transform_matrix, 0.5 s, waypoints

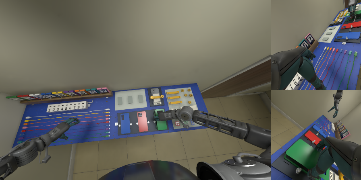R 241 -220 54, 8 2 -100, 4 100 2, 72, tips 15 2 125, 24 89 126, 6 89 126, -10 41 61. L 252 414 155, 0 0 -100, -82 57 0, 96, tips 15 12 123, 21 -106 124, 4 -106 125, -13 -107 122. Base. Head -9 69. Camera 215 -8 818, 36 -5 -93, -15 -99 0
right matrix: -0.996 0.041 0.084 0.241 0.043 0.999 0.019 -0.220 -0.083 0.023 -0.996 0.054; gripper: 0.072; thumb: 0.015 0.002 0.125; index: 0.024 0.089 0.126; middle: 0.006 0.089 0.126; ring: -0.010 0.041 0.061
left matrix: -0.568 -0.823 -0.004 0.252 -0.823 0.568 -0.004 0.414 0.005 0.001 -1.000 0.155; gripper: 0.096; thumb: 0.015 0.012 0.123; index: 0.021 -0.106 0.124; middle: 0.004 -0.106 0.125; ring: -0.013 -0.107 0.122
base: 0.000 0.000 0.000
head: -0.151 1.199

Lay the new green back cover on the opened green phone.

right matrix: -0.999 0.024 0.037 0.242 0.024 1.000 0.008 -0.219 -0.037 0.009 -0.999 0.046; gripper: 0.057; thumb: 0.015 0.007 0.125; index: 0.024 0.088 0.126; middle: 0.006 0.086 0.125
left matrix: -0.568 -0.823 -0.004 0.252 -0.823 0.568 -0.004 0.414 0.005 0.001 -1.000 0.156
head: -0.153 1.199
